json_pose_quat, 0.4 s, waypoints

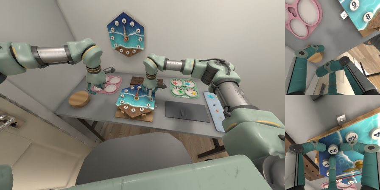R 529 -125 57, 0 0 -100, -31 95 0, 37, tips 0 -26 132, 25 16 132, -22 13 132. L 519 177 151, 10 17 -98, -49 -85 -19, 46, tips 0 -29 102, 28 -16 147, -28 -16 147. Base. Camera 104 -11 555, 64 -10 -76, -15 -99 0
{"right": {"position": [0.529, -0.125, 0.057], "rotation": [0.001, 0.159, -0.987, -0.002], "gripper": 0.037, "thumb": [0.000, -0.026, 0.132], "index": [0.025, 0.016, 0.132], "middle": [-0.022, 0.013, 0.132]}, "left": {"position": [0.519, 0.177, 0.151], "rotation": [0.093, -0.961, 0.259, -0.027], "gripper": 0.046, "thumb": [0.000, -0.029, 0.102], "index": [0.028, -0.016, 0.147], "middle": [-0.028, -0.016, 0.147]}, "base": [0.000, 0.000, 0.000]}

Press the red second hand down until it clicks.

{"right": {"position": [0.530, -0.125, 0.090], "rotation": [0.001, 0.157, -0.988, -0.002], "index": [0.023, 0.014, 0.132], "middle": [-0.023, 0.012, 0.132]}, "left": {"position": [0.520, 0.177, 0.151], "rotation": [0.094, -0.960, 0.262, -0.026], "thumb": [0.000, -0.028, 0.102], "index": [0.027, -0.016, 0.147], "middle": [-0.028, -0.017, 0.147]}}
